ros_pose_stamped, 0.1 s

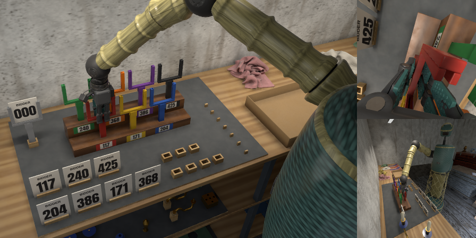R 907 -184 156, 1 0 -100, 86 -52 1, 18. Base. Camera 152 632 1121, 35 -67 -66, -85 -52 8
pose: {position: {x: 0.9073, y: -0.1843, z: 0.1557}, orientation: {x: 0.871, y: 0.491, z: 0.002, w: 0.004}}
gripper: {position: 0.0175}
base: {forward: 0.0000, left: 0.0000, turn_left: 0.000}

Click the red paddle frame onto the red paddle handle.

pose: {position: {x: 0.9066, y: -0.1843, z: 0.1503}, orientation: {x: 0.871, y: 0.491, z: -0.002, w: 0.001}}
gripper: {position: 0.0000}
